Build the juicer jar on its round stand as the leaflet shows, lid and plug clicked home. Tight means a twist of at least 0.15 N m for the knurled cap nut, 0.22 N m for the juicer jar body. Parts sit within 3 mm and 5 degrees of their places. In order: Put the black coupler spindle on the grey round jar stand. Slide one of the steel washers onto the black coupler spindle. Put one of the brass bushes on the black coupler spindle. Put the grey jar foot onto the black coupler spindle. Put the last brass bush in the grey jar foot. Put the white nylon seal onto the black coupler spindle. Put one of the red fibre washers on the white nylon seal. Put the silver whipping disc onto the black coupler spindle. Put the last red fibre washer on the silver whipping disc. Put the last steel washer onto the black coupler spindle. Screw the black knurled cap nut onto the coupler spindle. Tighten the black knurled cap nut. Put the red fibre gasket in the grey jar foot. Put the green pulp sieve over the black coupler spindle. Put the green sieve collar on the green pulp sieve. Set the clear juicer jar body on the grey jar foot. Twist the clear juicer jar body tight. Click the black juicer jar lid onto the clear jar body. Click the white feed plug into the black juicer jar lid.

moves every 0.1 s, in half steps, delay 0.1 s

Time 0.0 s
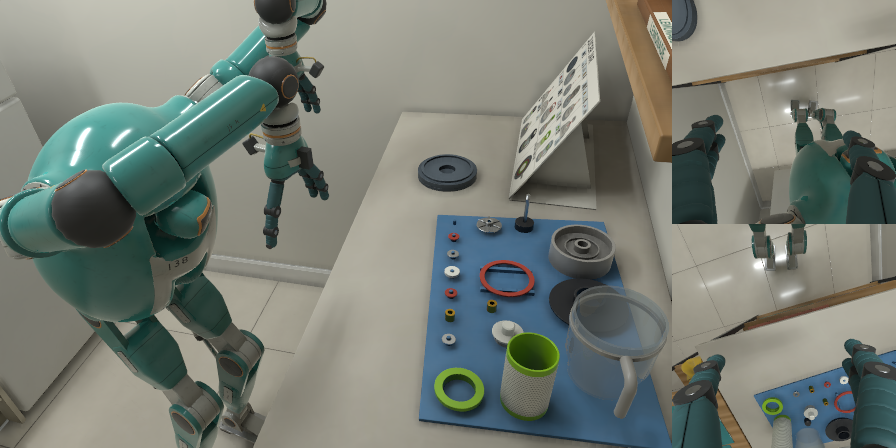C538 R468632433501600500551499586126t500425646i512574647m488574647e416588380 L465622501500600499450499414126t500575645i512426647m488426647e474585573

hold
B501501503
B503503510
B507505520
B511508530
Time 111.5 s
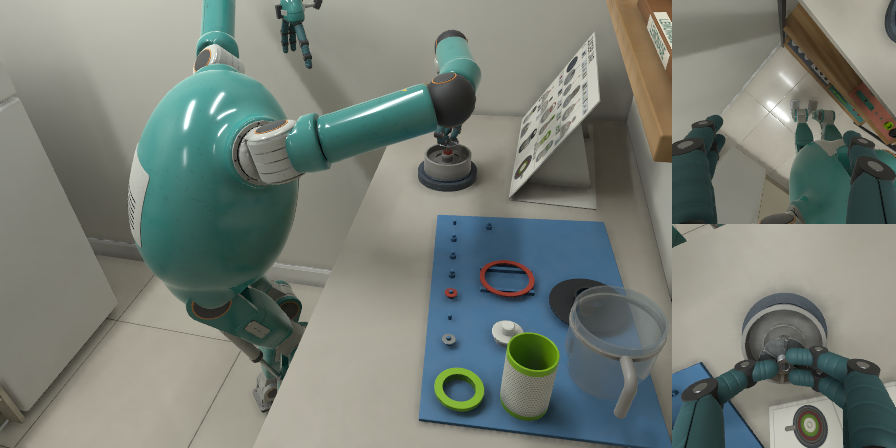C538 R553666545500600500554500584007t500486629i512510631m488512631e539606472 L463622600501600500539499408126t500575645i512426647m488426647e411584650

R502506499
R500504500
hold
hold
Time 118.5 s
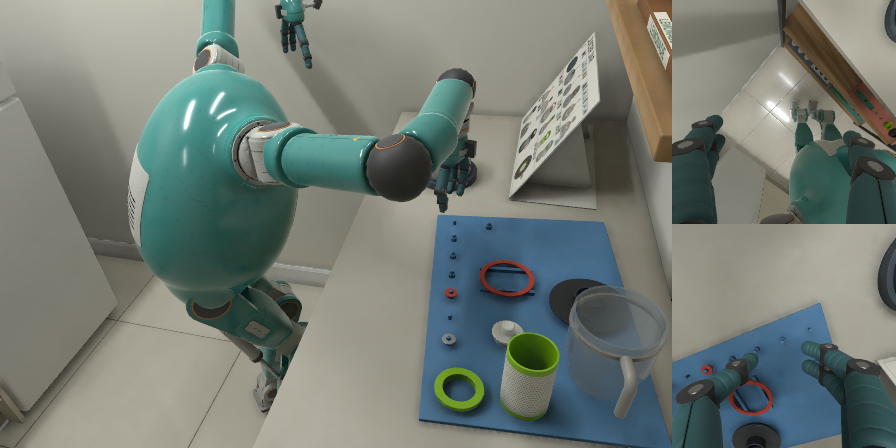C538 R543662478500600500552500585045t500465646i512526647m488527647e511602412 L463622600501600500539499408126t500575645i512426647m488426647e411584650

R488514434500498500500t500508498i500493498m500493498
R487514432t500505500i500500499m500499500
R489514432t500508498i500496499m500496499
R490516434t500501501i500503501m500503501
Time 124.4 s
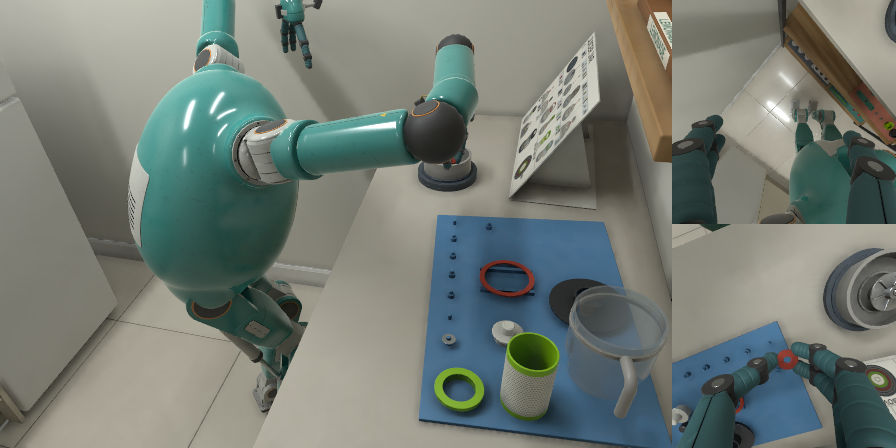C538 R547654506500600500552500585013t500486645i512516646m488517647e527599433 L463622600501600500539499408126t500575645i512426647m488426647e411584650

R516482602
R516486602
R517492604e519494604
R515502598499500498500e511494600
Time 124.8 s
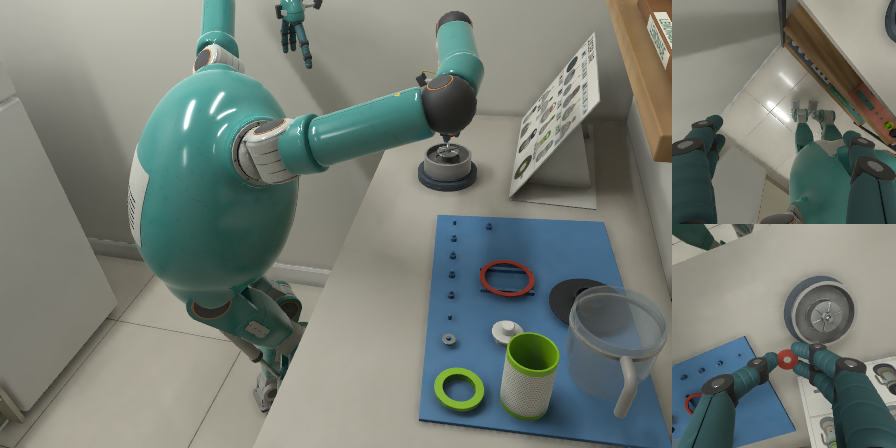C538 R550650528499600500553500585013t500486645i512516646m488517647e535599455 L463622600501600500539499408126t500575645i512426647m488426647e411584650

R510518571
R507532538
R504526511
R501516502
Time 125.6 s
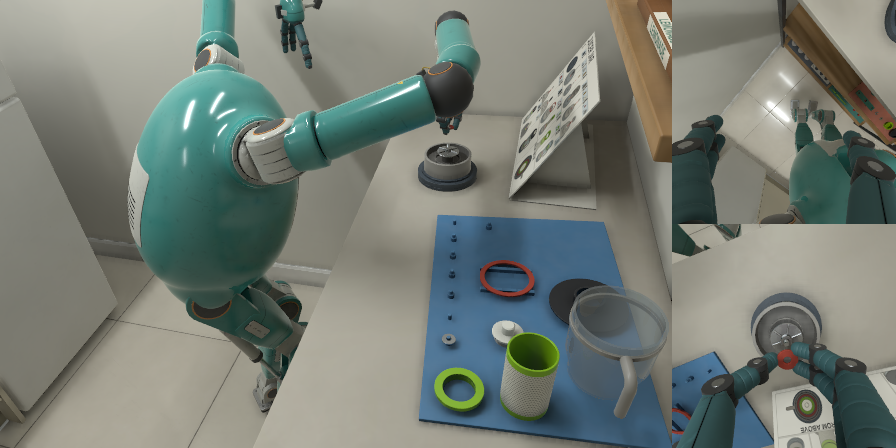C538 R553656544500600500553500585013t500486645i512516646m488517647e538601471 L463622600501600500539499408126t500575645i512426647m488426647e411584650

hold
R498516501
R496532501
R496542501
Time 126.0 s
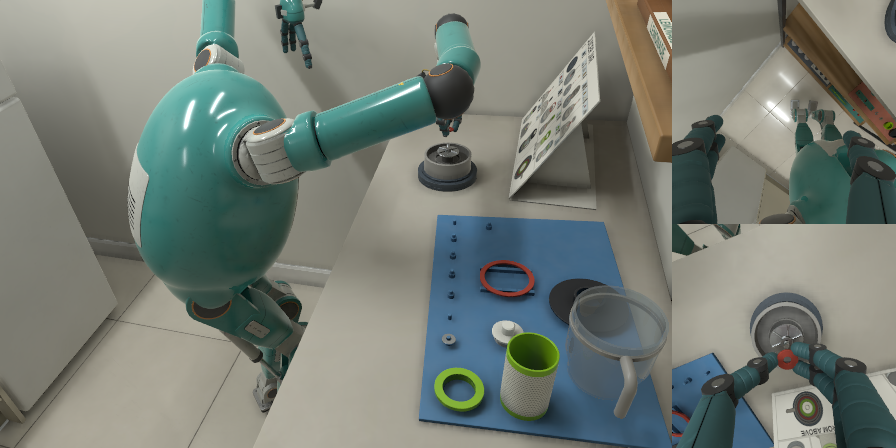C538 R552658544500600500553500585013t500486645i512516646m488517647e538602471 L463622600501600500539499408126t500575645i512426647m488426647e411584650

R498542501
R500530500
R502516499
R504506499
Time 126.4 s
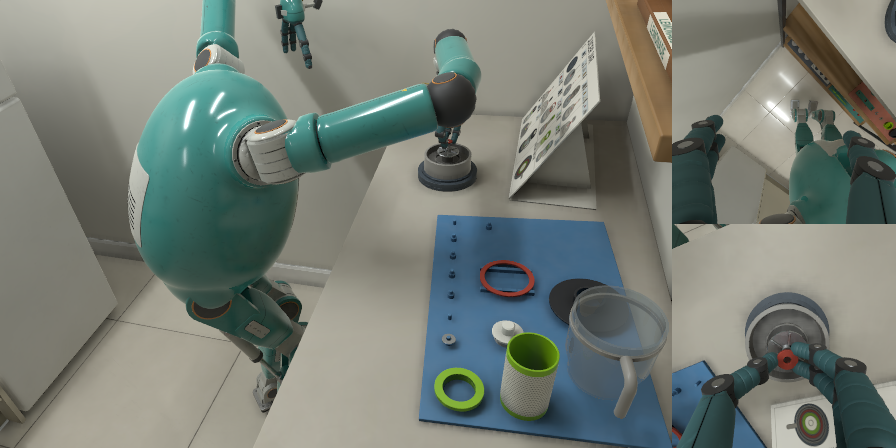C538 R552665545500600500553500585013t500486645i512516646m488517647e539606471 L463622600501600500539499408126t500575645i512426647m488426647e411584650

hold
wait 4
R499500498
hold
R502502499
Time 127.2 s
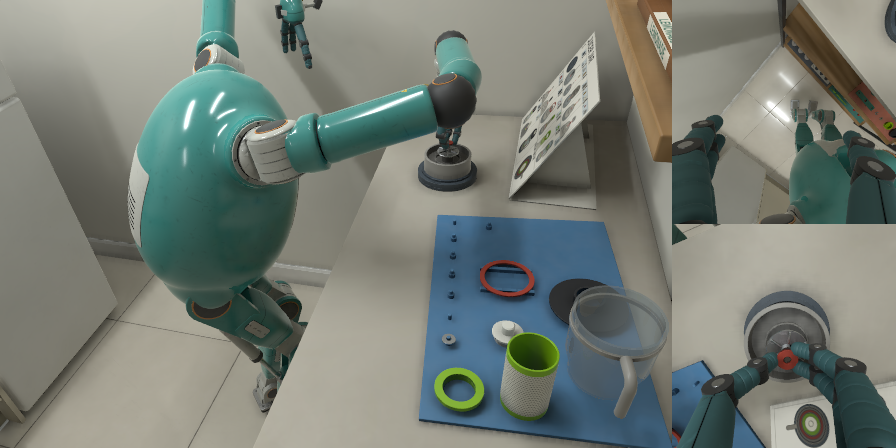C538 R553666544500600500553500585013t500486645i512516646m488517647e539606470 L463622600501600500539499408126t500575645i512426647m488426647e411584650

R502508499
R500514500
R498512501
hold
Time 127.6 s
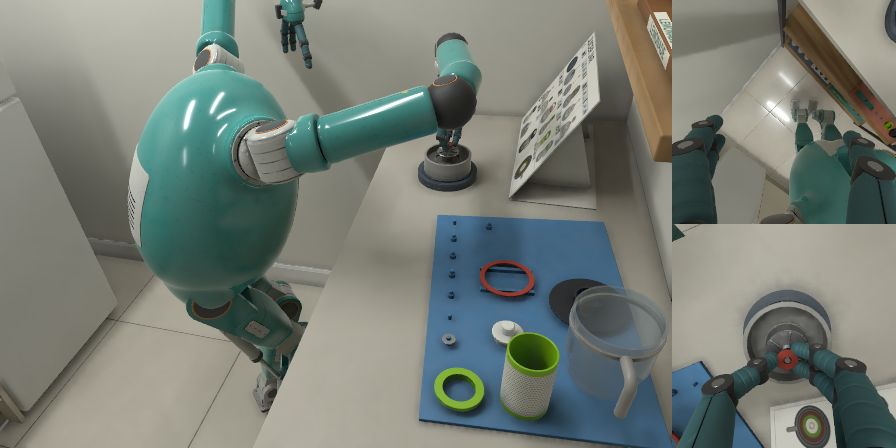C538 R553667544500600500553500585013t500486645i512516646m488516647e539607470 L463622600501600500539499408126t500575645i512426647m488426647e411584650

R500500500
hold
Rt500507498i500493498m500493498
Rt500502499i500498499m500498499
Rt500499500i500501500m500501500
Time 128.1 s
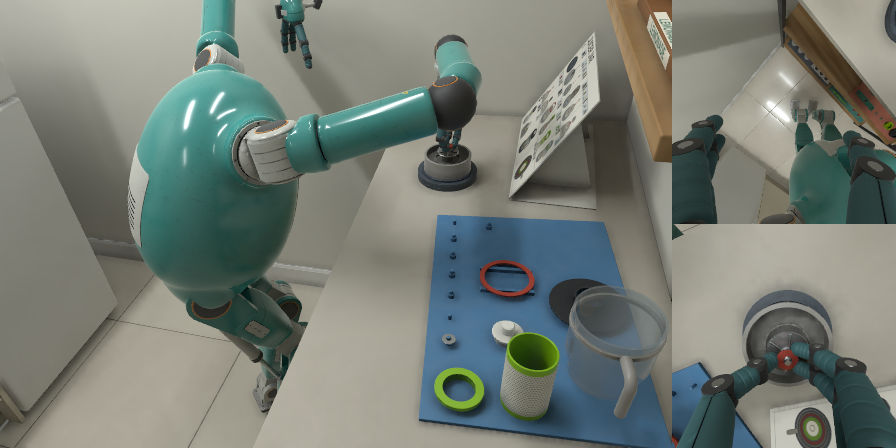C538 R553668544500600500553500585013t500486646i512516647m488516647e539607470 L463622600501600500539499408126t500575645i512426647m488426647e411584650

Rt500498500i500502500m500502500
Rt500497500i500503500m500503500
Rt500496500i500504500m500504500
Rt500493500i500507500m500507500
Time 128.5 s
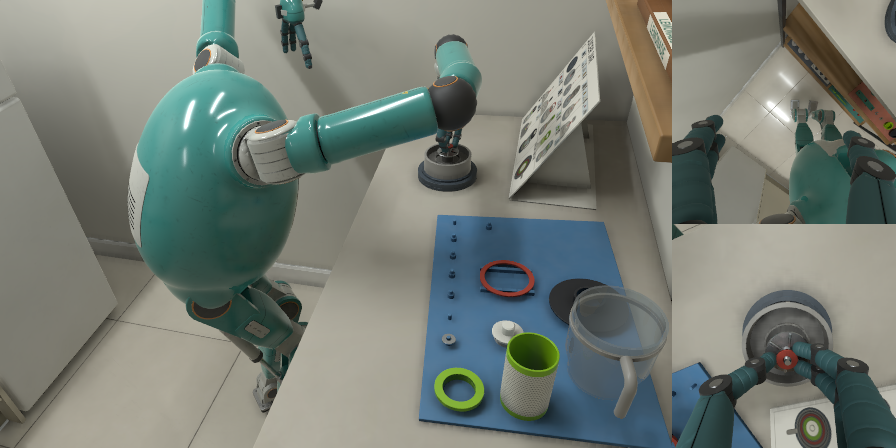C538 R553668544500600500553500585018t500483646i512518647m488519647e539607470 L463622600501600500539499408126t500575645i512426647m488426647e411584650

Ri500504500m500504500
Rt500496500
hold
hold
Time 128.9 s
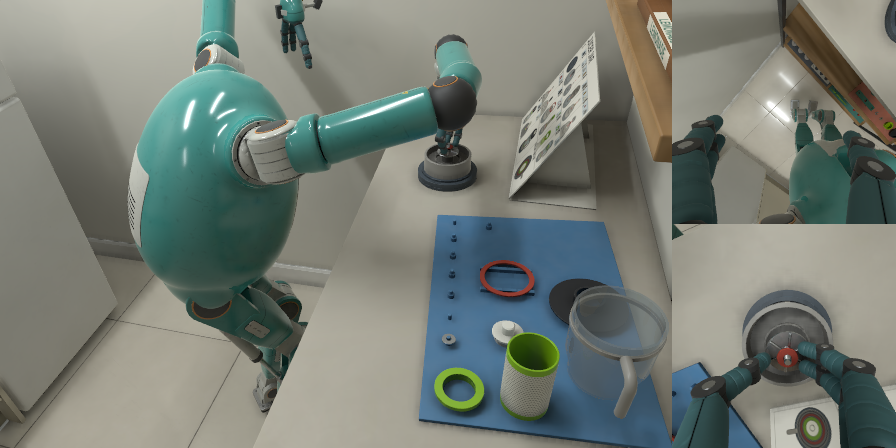C538 R553668544500600500553500585030t500476646i512523647m488524647e539607470 L463622600501600500539499408126t500575645i512426647m488426647e411584650

hold
R500484500t500498500i500502500m500501500
R500468494
R494464464e493478462
R487468431e489474432
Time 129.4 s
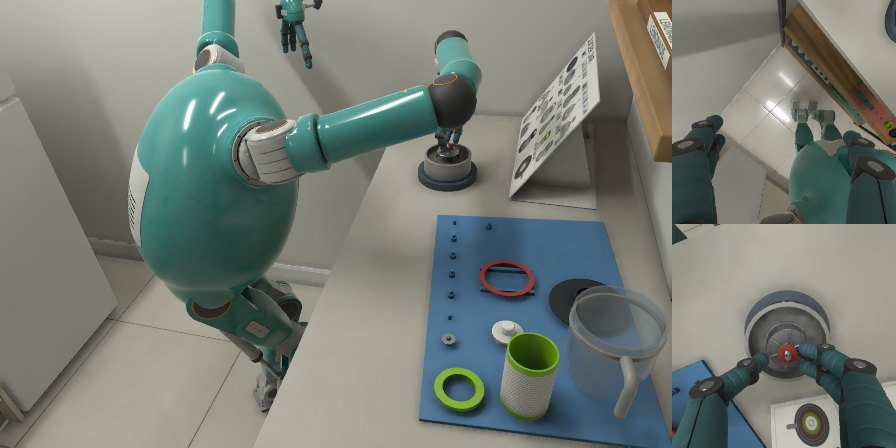C538 R552664543500600500553500585033t500474646i512525647m488525647e539604467 L463622600501600500539499408126t500575645i512426647m488426647e411584650

R485478408e484480410
R482488398
R481494396
R483500396
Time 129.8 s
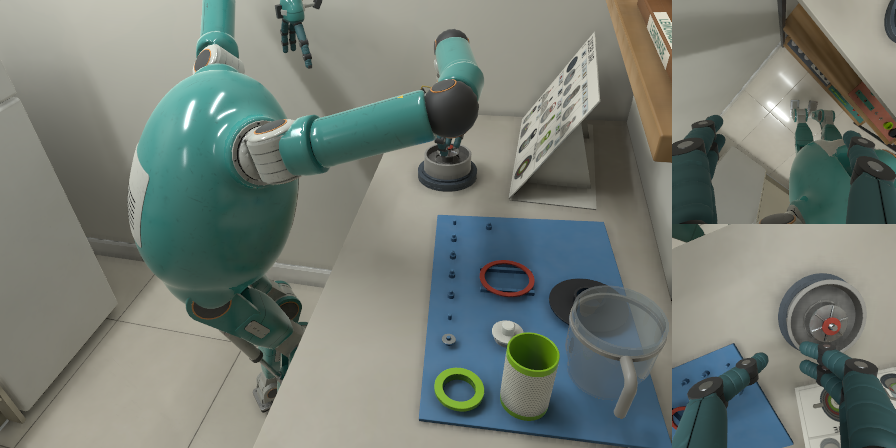C538 R550659525501600500553499585034t500474646i512525647m488525647e535601451 L463622600501600500539499408126t500575645i512426647m488426647e411584650

R482500394
R480502395499498503500
R481504396
R483506396
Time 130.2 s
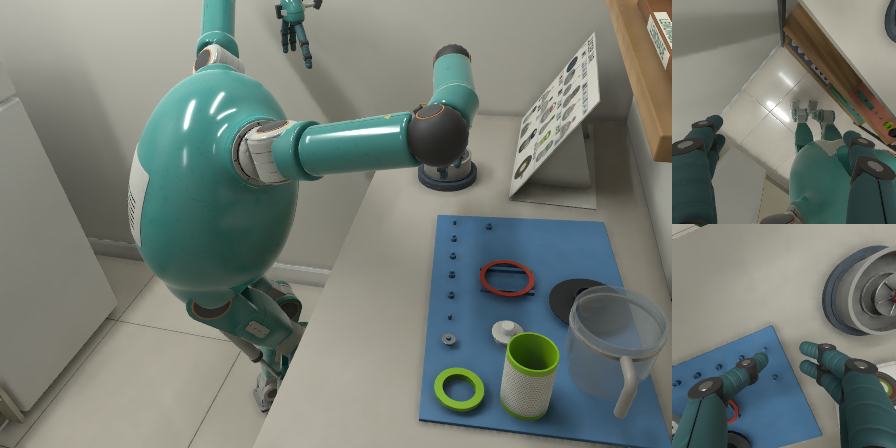C538 R545660499500600500552500585034t500474646i512525647m488525647e523602424 L463622600501600500539499408126t500575645i512426647m488426647e411584650

R483506396
R481508396
R481508396
R481510396500498500500
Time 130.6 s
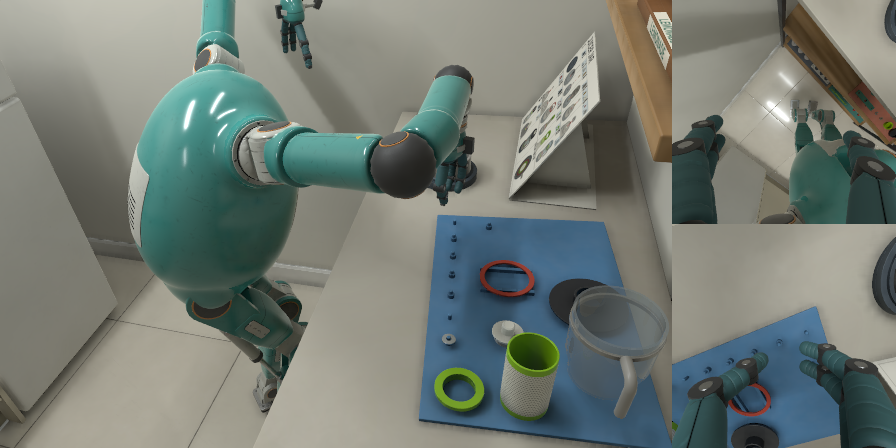C538 R542661479500600500552500585034t500474646i512525647m488525647e510602411 L463622600501600499539499408126t500575645i512426647m488426647e411584650

R481512396
R483512396e408502455
R483512396
R483514396
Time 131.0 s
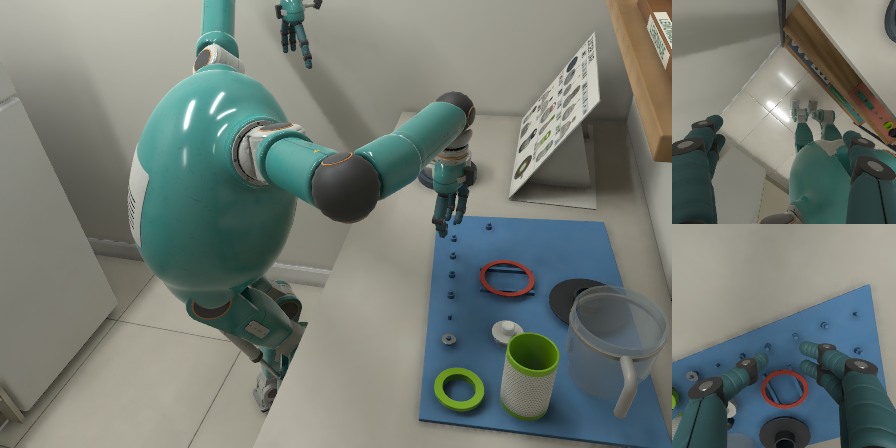C538 R538664456500600500551500586034t500474646i512525647m488525647e489601399 L463622600501600500539499408126t500575645i512426647m488426647e411584650

R481516396
R482518398
R481520396e431504490
R481522396500498500500e441506495
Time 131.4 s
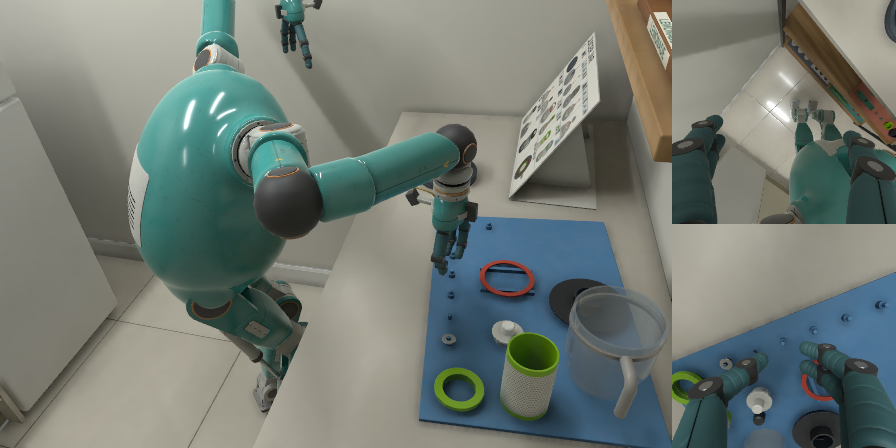C538 R534667433500600500551499586034t500474646i512525647m488525647e470601394 L463622600501600500539499408126t500575645i512426647m488426647e411584650

R482528400e451504498
R485532408e464504500
R489536432498500501500e478504499
R492536458
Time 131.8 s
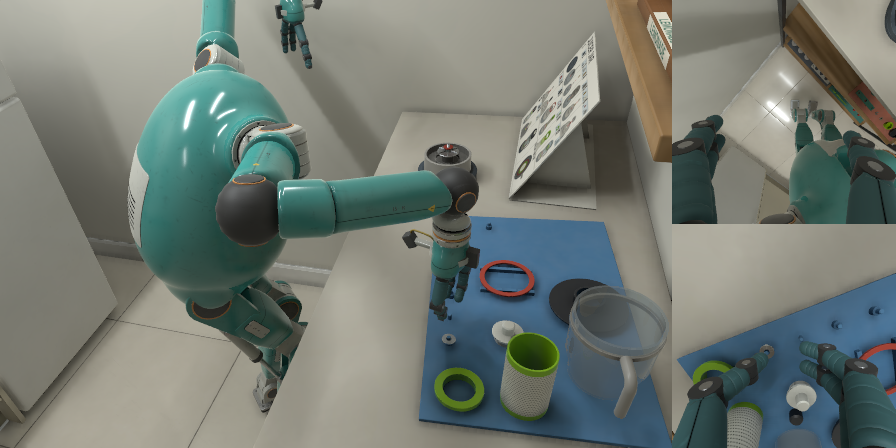C538 R531673411500600501551499586034t500474646i512525647m488525647e459602393 L463622600501600500539499408126t500575645i512426647m488426647e411584650

R496526482
R499516496
R501508502
R501504502
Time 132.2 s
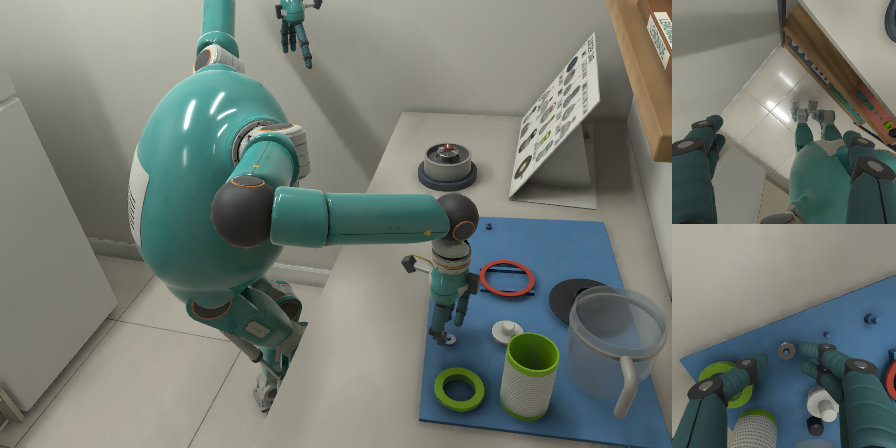C538 R530679405500600500551500586034t500474646i512525647m488525647e458602393 L463622600501600500539499408126t500575645i512426647m488426647e411584650

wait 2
R500500500
hold
R500502500
R503512497
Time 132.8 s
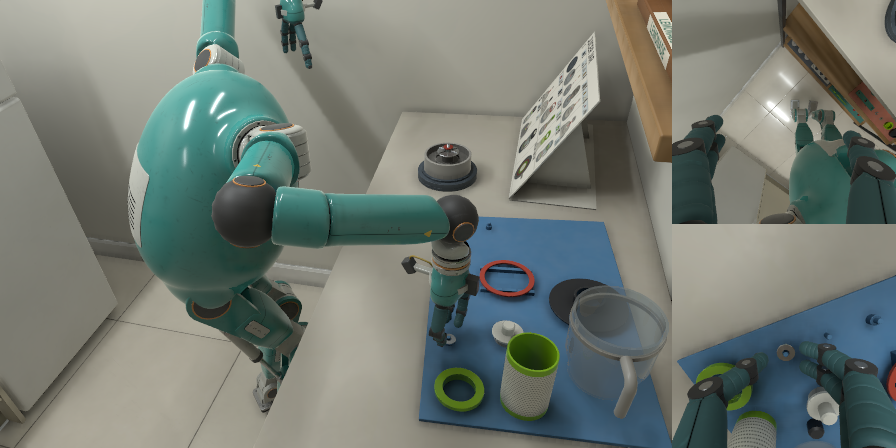C538 R530680406500600500551500586034t500474646i512525647m488525647e458602393 L463622600501600500539499408126t500575645i512426647m488426647e411584650

R505524496
R504528499
R502524499
R499514498
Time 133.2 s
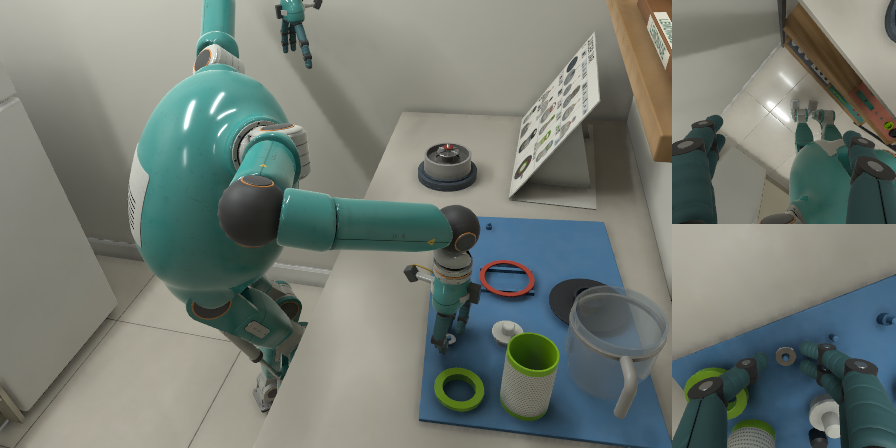C538 R530685405500600500551500586034t500474646i512525647m488525647e460602393 L463622600501600500539499408126t500575645i512426647m488426647e411584650

hold
hold
Rt500506500i500495500m500495500
hold
Rt500506500i500495500
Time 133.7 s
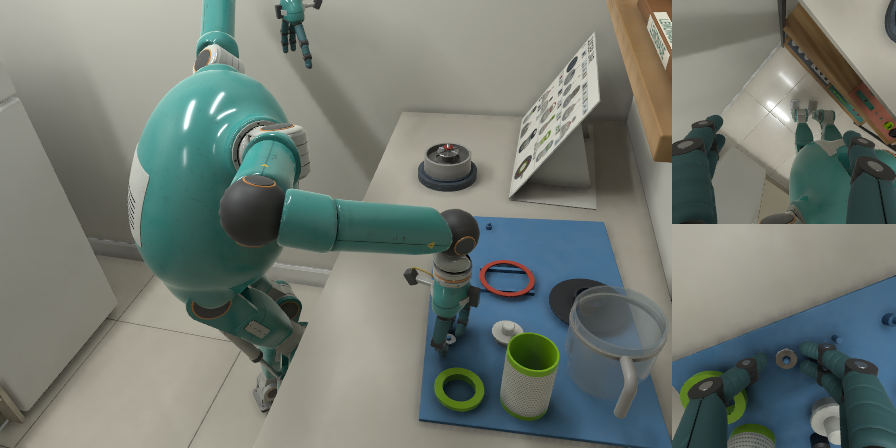C538 R530686405500600500551500586032t500475646i512524647m488525647e460602393 L463622600501600500539499408126t500575645i512426647m488426647e411584650

Rt500506500i500495500m500494500
Rt500506500i500495500m500494500
R500502500t500506500i500495500
Rt500506500i500495500m500494500
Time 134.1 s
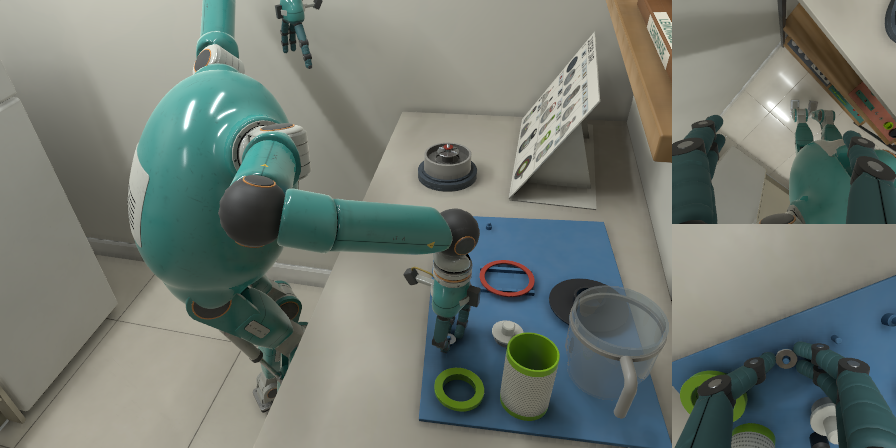C538 R530686405500600500551500586019t500483646i512518647m488520647e460602393 L463622600501600500539499408126t500575645i512426647m488426647e411584650

Rt500500499i500500499m500494499
Rt500503499i500498499m500498499
Rt500507497i500495498m500496498
Rt500511496i500492498m500493498
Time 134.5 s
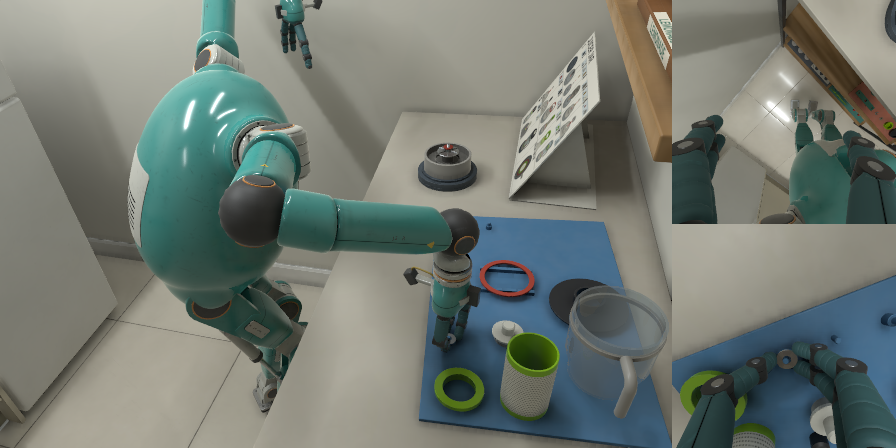C538 R530686405500600500551500586016t500484646i512517647m488518647e460602393 L463622600501600500539499408126t500575645i512426647m488426647e411584650

Rt500514495i500490497m500491497
Rt500512495i500490497
Rm500491497
hold
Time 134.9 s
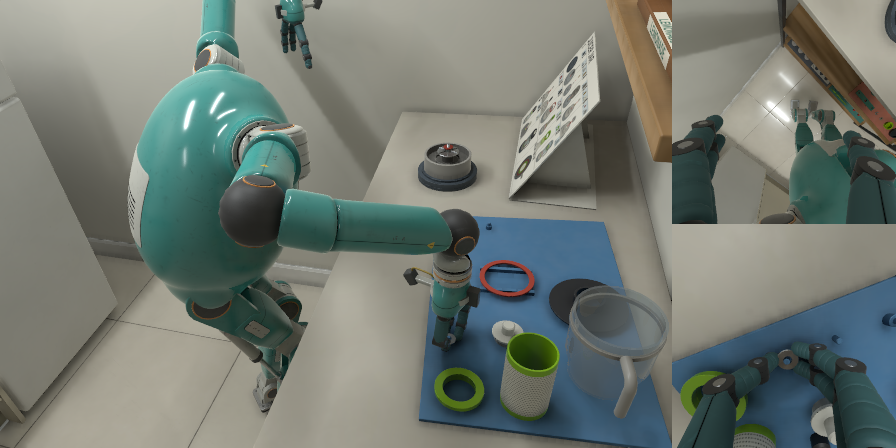C538 R530686405500600500551500586013t500487646i512516647m488517647e460602393 L463622600501600500539499408126t500575645i512426647m488426647e411584650

hold
R501484502
R503466508
R507454533e500502500
R510450564e513502500
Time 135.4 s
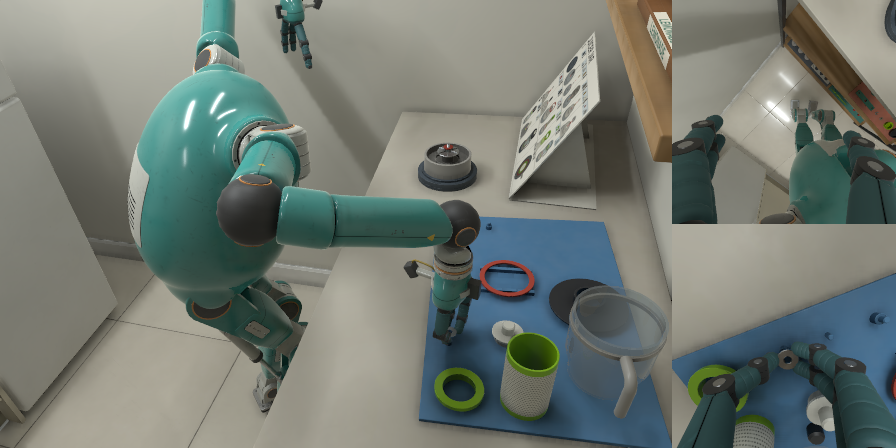C538 R531681407500600500551500586012t500487645i512516647m488517647e460602393 L463622600501600500539499408126t500575645i512426647m488426647e411584650

R515454586e528498501
R516458596e543496502
R518464602e554498504
R518468602500502500500e564500508
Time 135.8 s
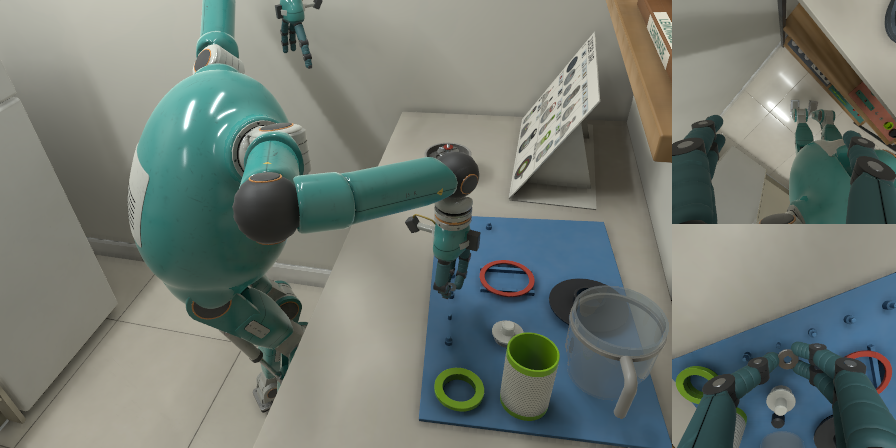C538 R534671426500600500551500586012t500487645i512516647m488517647e465602393 L463622600501600500539499408126t500575645i512426647m488426647e411584650

R519470604
R519468604
R517472604
R517474604
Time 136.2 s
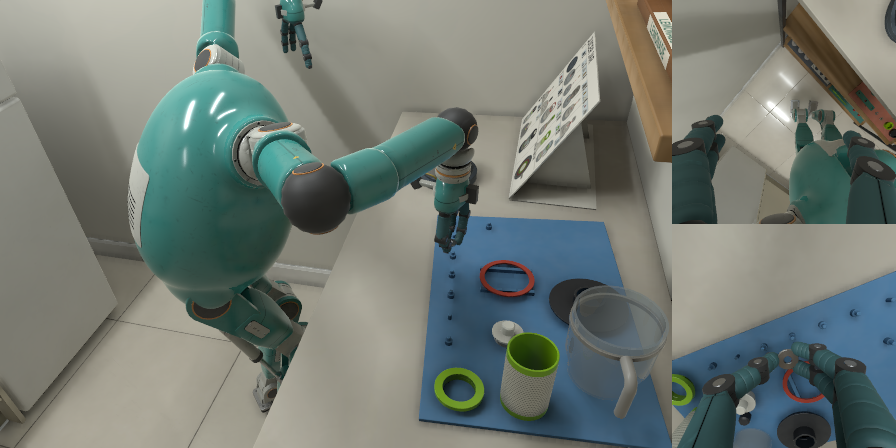C538 R537664448500600499551501586012t500487645i512516647m488517647e481601396 L463622600501600500539499408126t500575645i512426647m488426647e411584650

R517474604
R519476604502502499500
R519478604
R517478604
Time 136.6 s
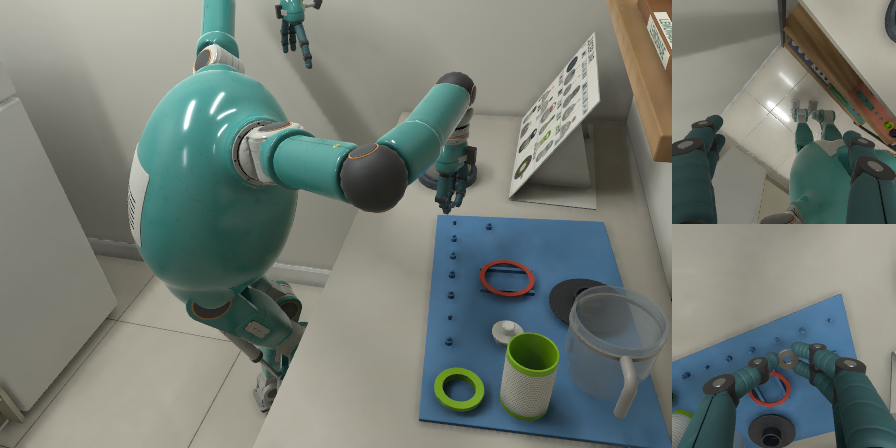C538 R541659472500600500552500585012t500487645i512516647m488517647e501601405 L463622600501600500539499408126t500575645i512426647m488426647e411584650

R518478606e581490576
R520480605
R518480606500502500500
R518484606
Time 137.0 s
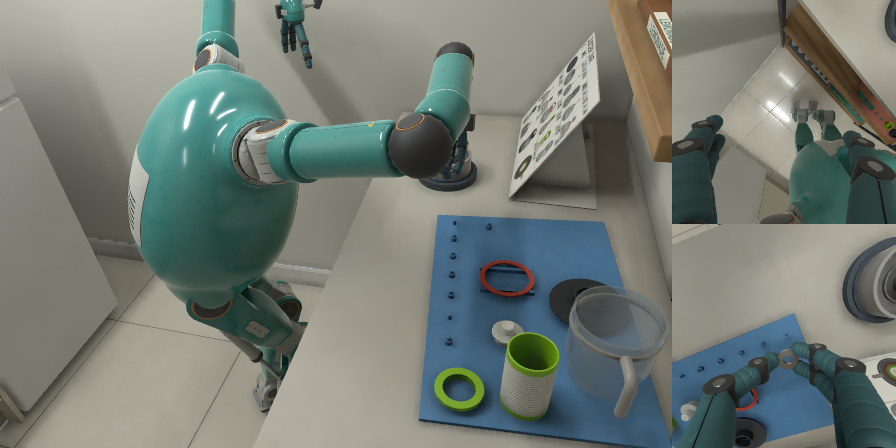C538 R545654495500600500552500585012t500487645i512516647m488517647e519600421 L463622600501600500539499408126t500575645i512426647m488426647e411584650

R518484606
R518484606e543488599
R518486606
R518490608
